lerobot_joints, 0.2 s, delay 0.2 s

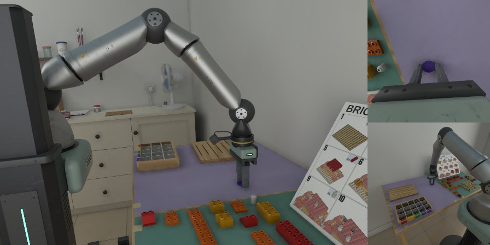R joints 85 58 -18 89 26 38 -23, -39 -570 13, 0 0 -100, 100 -7 0, 33. Torso joints 538. Base. Camera -727 -252 369, 96 -19 -21, -21 -98 -6
{"j1.pos": 85.3, "j2.pos": 57.9, "j3.pos": -18.4, "j4.pos": 88.7, "j5.pos": 26.3, "j6.pos": 37.6, "j7.pos": -22.9, "grip.pos": 30, "t1.pos": 538.5, "forward.pos": 0.0, "left.pos": 0.0, "turn_left.pos": 0.0}

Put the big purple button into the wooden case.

{"j1.pos": 85.3, "j2.pos": 57.0, "j3.pos": -18.6, "j4.pos": 89.0, "j5.pos": 26.2, "j6.pos": 38.1, "j7.pos": -23.0, "grip.pos": 27, "t1.pos": 538.5, "forward.pos": -0.1, "left.pos": 0.0, "turn_left.pos": 0.0}
